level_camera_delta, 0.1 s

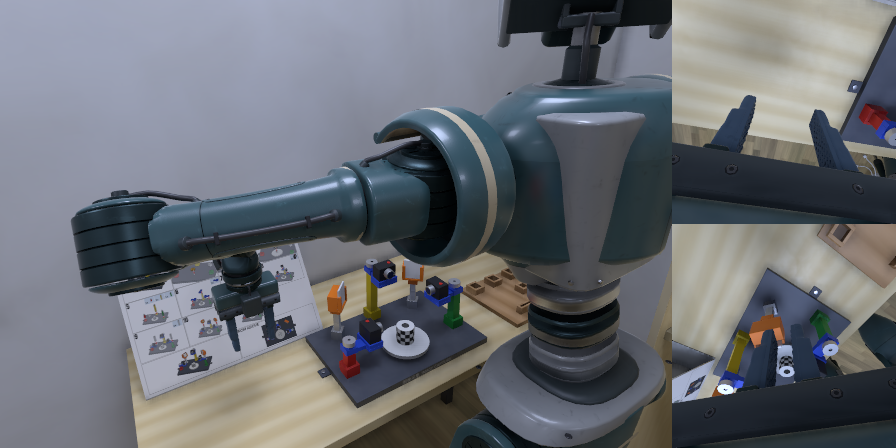R 217 424 938, -2 100 -6, 96 1 -28, 16. L -186 499 623, 0 100 0, 89 0 46, 56. Base. Camera 662, -2 40 92, 100 6 0

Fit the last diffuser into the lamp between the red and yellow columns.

R533510520506499498500 L500500500500500500500 B500500500
